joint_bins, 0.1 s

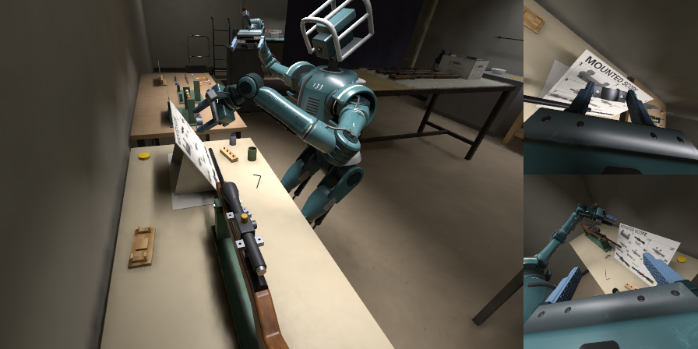R joints 76 84 -24 121 -47 65 -4, 343 -219 472, 46 81 -36, 85 -52 -8, 110. L joints 84 50 -60 93 -97 63 59, 613 193 318, 64 -47 -61, 4 -77 64, 57. Torso joints 332. Base. Camera 699 972 629, -31 -77 -55, -94 33 7

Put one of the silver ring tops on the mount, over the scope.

128 128 128 128 128 128 128 255 134 128 127 122 126 139 135 110 128 128 128 128
